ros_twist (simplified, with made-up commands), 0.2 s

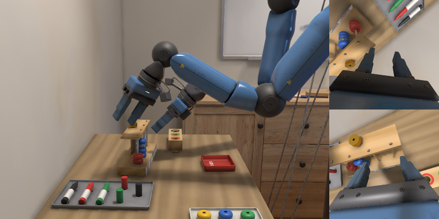R 561 -74 875, 69 -13 -71, -29 -95 -11, 76. L 678 81 946, 53 -9 -84, 76 49 42, 46. Base. Camera 684 1135 1213, -11 -97 -22, -99 12 0

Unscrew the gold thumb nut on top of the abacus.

right_twist: {linear: {x: 0.004, y: -0.036, z: 0.051}, angular: {x: 1.50, y: 0.46, z: -0.74}}
right_gripper: {position: 0.080}
left_twist: {linear: {x: -0.043, y: -0.193, z: -0.010}, angular: {x: 0.74, y: 0.76, z: -1.17}}
left_gripper: {position: 0.046}
cmd_vel: {linear: {x: 0.000, y: 0.000}, angular: {z: 0.00}}
